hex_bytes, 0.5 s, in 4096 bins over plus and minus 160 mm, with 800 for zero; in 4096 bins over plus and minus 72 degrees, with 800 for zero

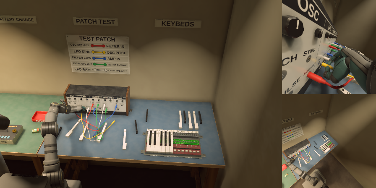R -417 1196 1466, 34 78 52, 93 -34 -11, 0, tips 13 29 91, 16 45 93, 5 38 52. Base. Camera 1244, 0 58 81, 100 0 0

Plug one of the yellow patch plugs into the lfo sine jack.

86D7E683F800800800FFF80E8287C78107E77C7800800800800800800
